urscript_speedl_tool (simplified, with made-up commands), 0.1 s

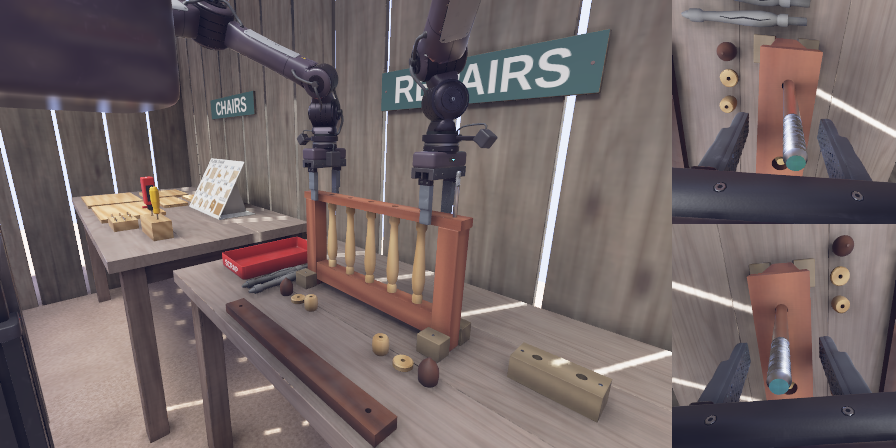R 194 142 629, 0 100 -1, -76 0 -65, 60. L -29 142 885, 0 100 0, 76 0 65, 60. Base. Camera 406, 0 25 97, 100 0 0

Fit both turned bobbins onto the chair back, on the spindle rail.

right: speedl(in_tool([0.002, 0.006, -0.050, 0.00, 0.00, 0.00]), a=5)
right: rq_move(115)
left: speedl(in_tool([0.005, 0.000, -0.052, 0.00, 0.00, 0.00]), a=5)
left: rq_move(115)
set_base([0.000, 0.000, 0.00])
